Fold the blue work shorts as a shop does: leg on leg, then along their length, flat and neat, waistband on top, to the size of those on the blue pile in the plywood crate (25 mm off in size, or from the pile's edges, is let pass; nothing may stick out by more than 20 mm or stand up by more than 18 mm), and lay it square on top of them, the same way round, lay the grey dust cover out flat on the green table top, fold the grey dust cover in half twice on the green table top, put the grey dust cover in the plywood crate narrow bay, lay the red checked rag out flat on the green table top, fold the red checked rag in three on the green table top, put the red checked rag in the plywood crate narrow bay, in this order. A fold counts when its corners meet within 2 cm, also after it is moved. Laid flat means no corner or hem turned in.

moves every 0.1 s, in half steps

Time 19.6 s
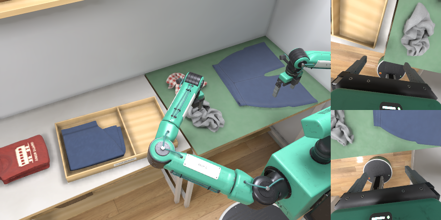C549 R656772514501600499587500549110e748730518 L536786492500600500587500549110e500745408

R501498497 L501498497
Re498488496
Re502466484
Re503450475
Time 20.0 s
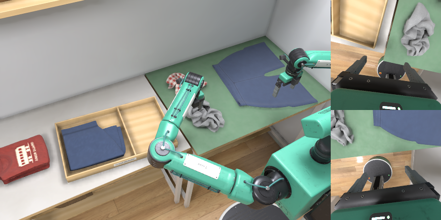C549 R656772514501600499587500549110e748727517 L536786492500600500587500549110e500745408

Re502448473
Re499446472
Re496444469
Re493444468
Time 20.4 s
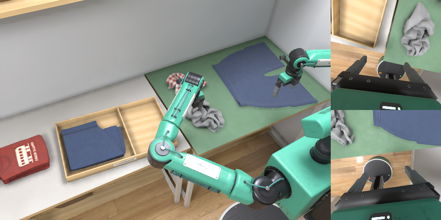C549 R656772514501600499587500549110e749715510 L536786492500600500587500549110e500745408

Re492444464
Re489442463
Re486440460
Re483446464
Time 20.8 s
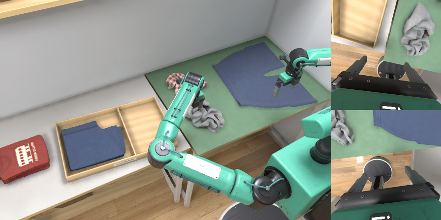C549 R656772514500600499587500549110e747703502 L536786492500600500587500549110e500745408

hold
R502498499
hold
hold
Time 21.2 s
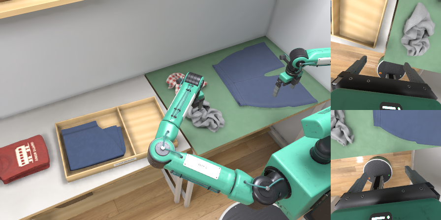C549 R656772515500600499587500549110e746700499 L536786492500600500587500549110e500745408

hold
B501499499
B509493490
B521484475
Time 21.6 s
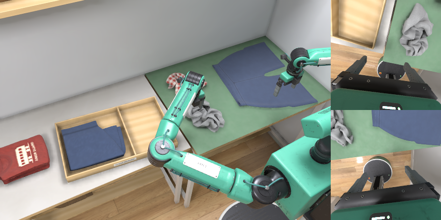C549 R659771516501600500588500547110e748700500 L538786496500600501588500548110e501745410

B532474461
B537470456
B534472460
B525480470
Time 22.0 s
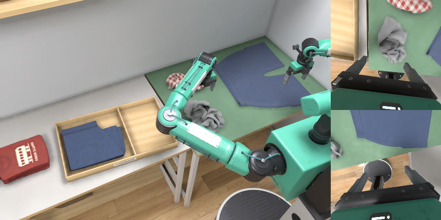C549 R678773536500600498593501536110e763700507 L556787530500600499593501537110e508745446

B511491485
hold
hold
hold
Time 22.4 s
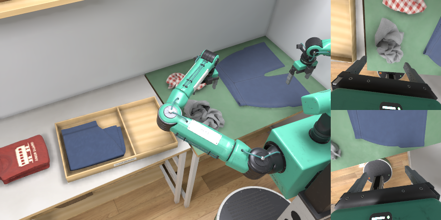C549 R679771534500600500594500535110e767700507 L557786530500600500593500536110e510745453

R503504507500500500500
hold
hold
hold
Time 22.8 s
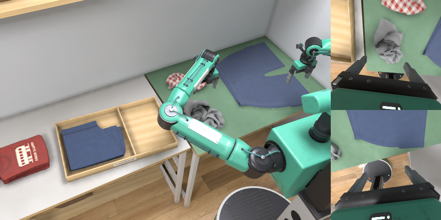C549 R680772535500600499594500535110e767700507 L558786532500600500593500536110e510745453

hold
hold
hold
R507502501500506500500 L507500501500506500500
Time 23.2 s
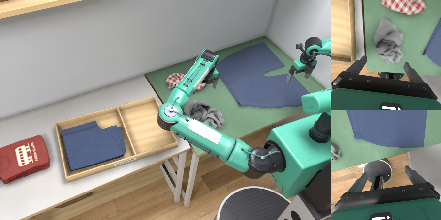C549 R680772535500600499594500535110e767700507 L558786531500600500593500536110e510745453

R512506504500512500496e510518509 L517502504500512500496
R521510509500522500500e520532516 L527504508500522500500
R527514513500528500497e525540518 L535506511500528500496
R528516516500532500500e528544516 L540506514500532500500
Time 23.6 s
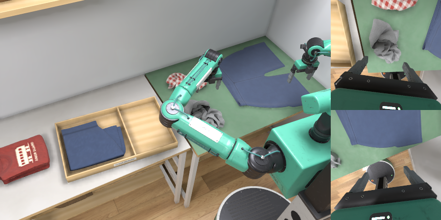C549 R684774538500600499598500519103e771705509 L563787534500600500598500520103e512745457

R530516516500532500497e528546515 L540508514500532500497
R528514515500532500500e527544513 L538506513500532500500
R527516513500532500497e524544512 L538506513502532499497
R528516515502532499500e524544510 L538508513502532499500
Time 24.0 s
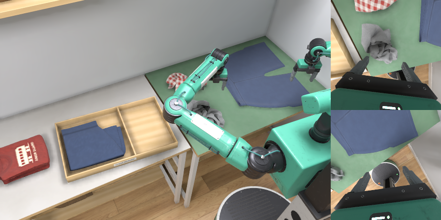C549 R690778541500600499600500495097e777715511 L572789537500600500600500496097e516746463

R530516516502532499497e525546507 L538508513500532500497
R528514515500532500500e522542506 L538506513500532500500
R528516515500532500497e523548508 L538508513500532500497
R528516515500532500500e521542504 L538508513500532500500
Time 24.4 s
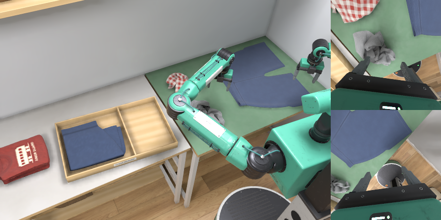C549 R696781545500600499596500473091e782724512 L579791540500600500596500473091e520747469

R530516514500532500497e520542502 L538508513500532500497
R528514515502532499500 L538506513502532499500
R527514513502532499497 L538506513502532499497
R525514513500532500500 L538506513500532500500
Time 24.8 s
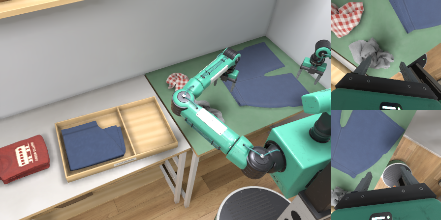C549 R702785548500600500587500451085e787731511 L587793544500600500587500451085e525748475

R528516515500532500497 L538508513500532500497
R528516515500532500500 L538508513500532500500
R527516513500532500500 L536506513502532499497
R528514515502532499500 L538506513502532499500
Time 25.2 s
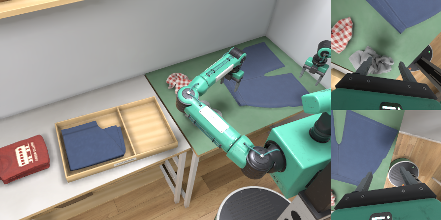C549 R708789552500600499573500432082e790736509 L595795547500600500574500432079e530749480

R527514513502530499494 L535508511500532500500
R527514513500532500500e511528495 L537508511500532500500e530502526
R528516515500532500500e512532497 L538506513500532500494e531500524
R528516515500532500500e511526495 L538506513500532500500
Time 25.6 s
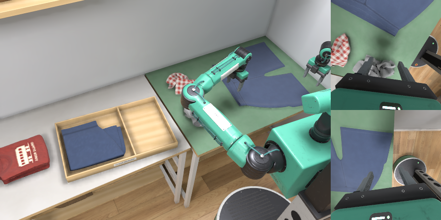C549 R714792555500600500556500417076e793741508 L604796550499600500556500417073e536750485

R525514513502530499495 L536508513499530498500
R522512512502528499500 L531506511501528497500
R520510511500524500500 L527504508502524499497
R516508508500520500500 L522502506502520499500
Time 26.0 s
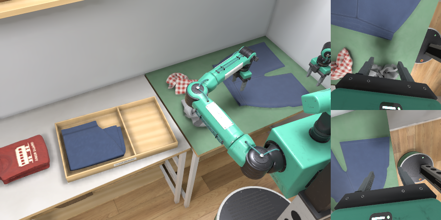C549 R719795558500600499538499408071e795745506 L610798553500600500538500408070e542751489

R512504504500514500500 L517502504500514500500
R506502500
hold
hold
L501498497
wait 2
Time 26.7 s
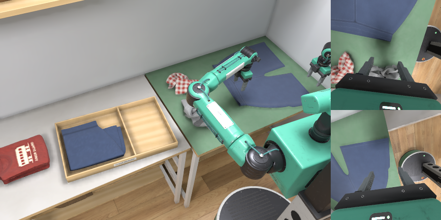C549 R720796559500600499534499406071e796746505 L611798553500600500534500406070e544752491

L502496495
hold
L503496497
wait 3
R500498500 L498498496 B500500499
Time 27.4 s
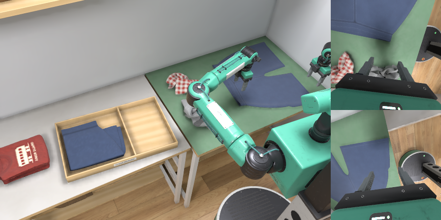C549 R720796559500600499534499406071e796746505 L612798553500600500534499406070e544751491

R497498503 L496498495 B500501497
R493498505502496499500 L494498496500498500500 B500503494
R488496507 L491498495500496500500 B500505491
R483496511500494500500 L484498492500494500500 B500506488
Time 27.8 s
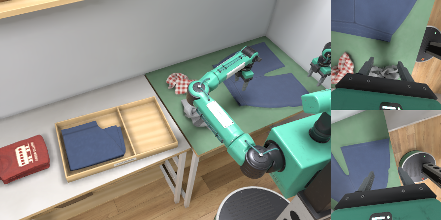C549 R720796559500600500534500406071e795744504 L612798553500600499534499406070e543752492

R478496515500494500500 L479498491502494499500 B500508485
R475498519500492500500 L477498492502492499500 B500509482
R473498520500492500500 L478498489500492500500 B500510480
R472496522501492502500 L476498488500492500500 B500510479
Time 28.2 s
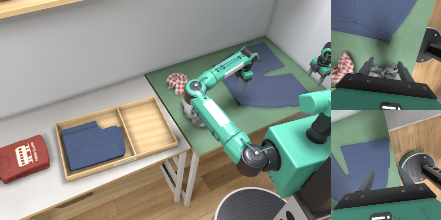C549 R720796559500600500534499406071e792741501 L612798553500600500535500406070e540752494

R472498522501490502500 L476500488500492500500 B500511478
R472498522502490499500e471476529 L474500489500490500500e482496488 B501512477
R471498523502490499500 L472498490500490500500 B501512476
R471496523500492500500 L472496490500490500500 B500511476
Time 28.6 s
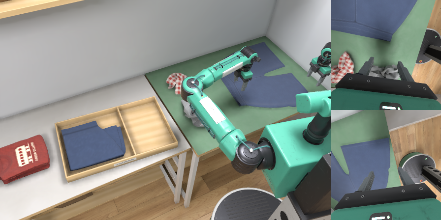C549 R719796559500600500535500406071e788737497 L611798553500600500534500406070e537751498

R472498522500492500500 L476498488500492500500 B500510478
R476496521502492499500 L478498489500492500500 B500510480
R477498518500492500500 L479498491500492500500 B500509481
R477498518500494500500 L479498491500494500500 B500508483
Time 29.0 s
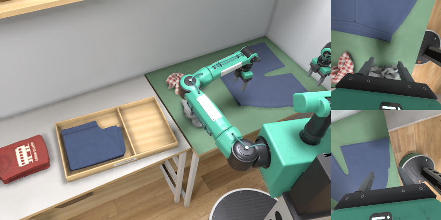C549 R720796559500600500534500406071e785735493 L611798553500600500535500406070e534752502

R482496514500494500500 L484498492500494500500 B500507486
R487498510 L487498495 B500506488
R490498506500496500500 L490498496500496500500 B500504491
R493498503 L494498496 B500503495
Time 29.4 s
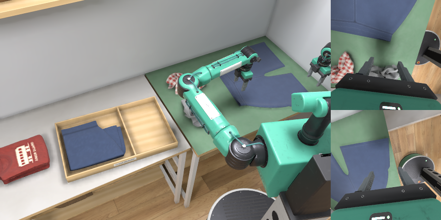C549 R720796559500600499534499406071e782734491 L612798553500600500535500406070e533752504

L497498497
hold
hold
hold
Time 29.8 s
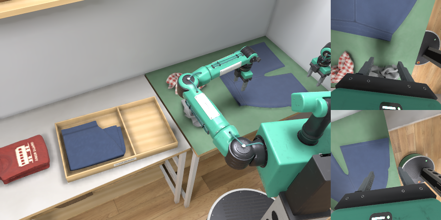C549 R720796559500600499534500406071e782734490 L611798553500600500535500406070e533752504

R504510498500500500497 L504510498
R512526502500502500495 L511526500500500500497
R521548504500504500500 L520546502
R528564506500504500497 L528560504500502500500
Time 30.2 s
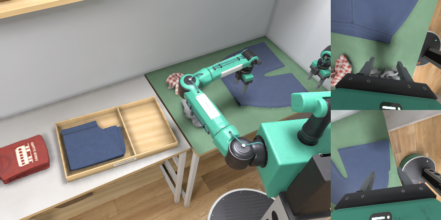C549 R723803560500600499533499405063e783736490 L614805554500600500534500406067e535754506

R530572505502506499500 L530566505
R532570504502506499497e505524502 L529566503500502500496
R532570504502506499500e503522503 L530566505
R531568507500504500497e504530505 L529566503
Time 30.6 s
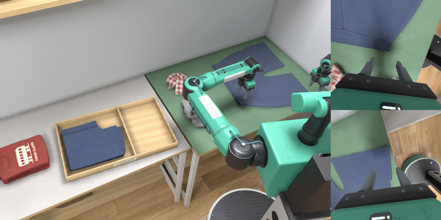C549 R729817561500600500529500404060e785742490 L620817555500600499533500406063e540762509

R528564506500504500500e504532505 L528562504
R523554503500504500500 L523550503502502499497
R518538501502504499500 L518538501
R511524500 L511524500
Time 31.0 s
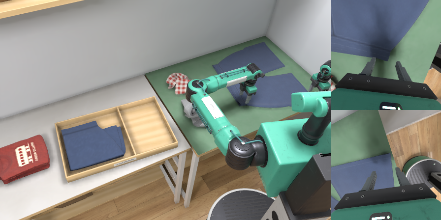C549 R734829563500600500526500404057e786747490 L626829556500600500532500405060e545768511

R504512498 L504512498
R500502500
L499498498
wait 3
R498496496 L497498499
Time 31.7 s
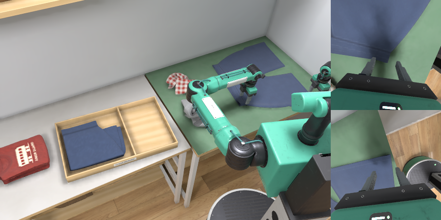C549 R735831563500600500526500403057e786748490 L626831556500600500532500405060e546769511

R497494497 L496498500
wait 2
R498498496
L498498496
R499500498 L498500496e503498501
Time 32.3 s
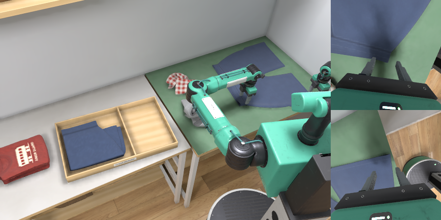C549 R735830562500600500526500403057e786748490 L626831556500600500532500405060e545769511

R497504499 L499506498e505498502
R497512499 L500512500
R496520500 L500520500
R496524500 L500526500
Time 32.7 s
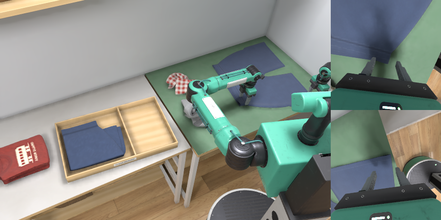C549 R734833563500600500526500403057e786749491 L626833557500600500532500405060e546770511

R496526500 L500528500
R497526499 L500526500
R499526498 L500524500
R499522498e497518508 L499524498
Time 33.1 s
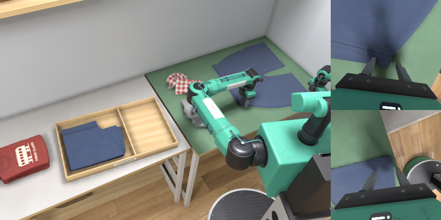C549 R734839563500600500526500403057e785751492 L626839557500600500532500405060e547773511

R497520499e500522504 L499522498
R499516498e498516505 L499516498
R499512498e495510509 L499512498
R497506499
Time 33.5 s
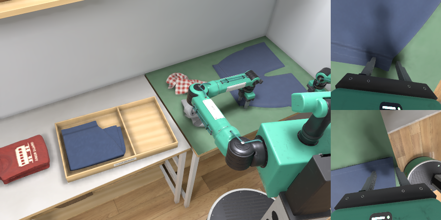C549 R734843563500600500526500403057e785754493 L627842557500600500532501405060e547774511

L499510498
hold
hold
R499500498500500500492 L499506498497500499493
R499498498500500500485 L499504498497500499485
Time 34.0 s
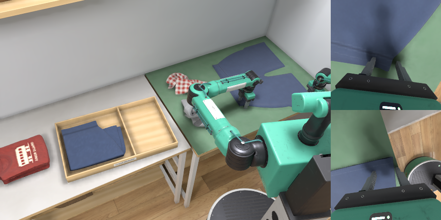C549 R734843563500600501526501403051e785754493 L627842557499600501533502406053e547774511

hold
hold
R498498496498500501493 L500504494497500499493
hold
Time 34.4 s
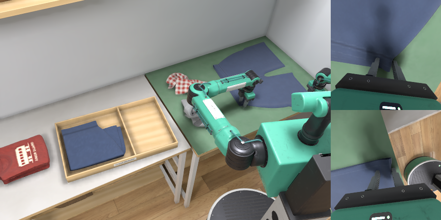C549 R734843563500600500526501403035e785754493 L627842558499600501533501406038e547774511

L500504494497500499497
hold
R499498498499500498493 L498504494497502499494
hold
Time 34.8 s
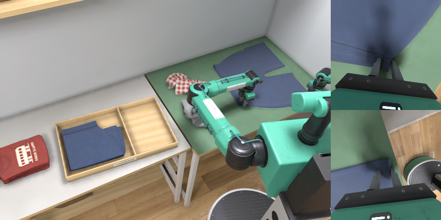C549 R734843563500600500526500403028e785754493 L627842558500600501533501405030e547774511

hold
hold
R499498498500500500492 L500504494497498499492
hold
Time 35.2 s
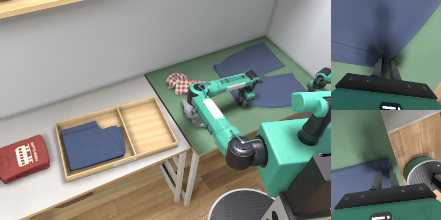C549 R734843563500600500526500403021e785754493 L627842558500600501533501405023e547774511

L498504494498500501500
hold
R499500498502500499493 L498504494498500501492
hold
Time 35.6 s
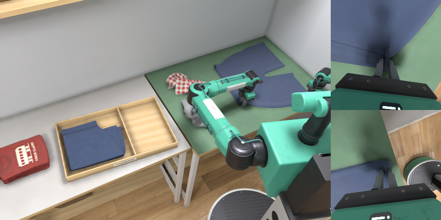C549 R734843563500600500526500403014e785754493 L627842557500600501533501405015e547774511

R498500496500500500500
hold
R499498498500500500495 L498504494497500499493
hold
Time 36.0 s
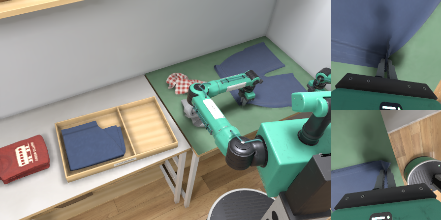C549 R734843563500600500526500403009e785754493 L627842557500600500533500405008e547774511

R498500496500500500497
hold
R499502498
hold
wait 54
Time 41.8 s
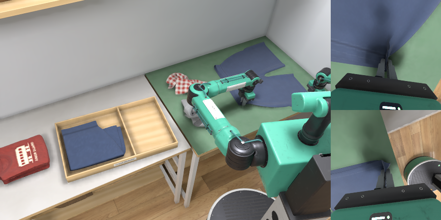C549 R734843563500600500526501403003e785754493 L627842557500600500533500405008e547775511

R499490498 L497500497
R498476501 L496492500
R495456504 L496480500
R494442507 L494470502500500500495
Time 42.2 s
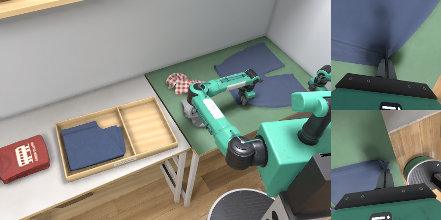C549 R734837564500600500526500403003e786753492 L627840558500600500533500405007e547774511

R492434508 L497466503
R493434509 L497466503
R492436512 L498466505
R493438514e485476515 L496468506
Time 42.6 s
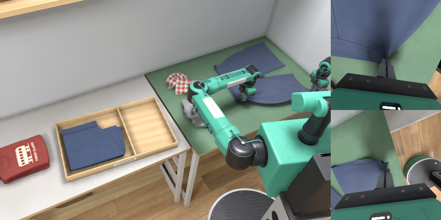C549 R732824567500600500526501403003e785749492 L626833559500600500533500405003e547771511

R491438515 L494468507e503480503
R492438516 L494468507
R491440519 L495466509
R489442522 L497468508
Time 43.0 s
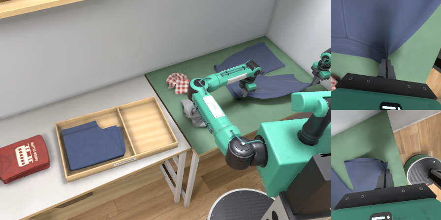C549 R731812571500600500526500403003e783744494 L625827561500600500533500405003e547767512

R488442524 L496468510
R487440527 L494470511
R488442529 L492470512
R487444531 L492470512
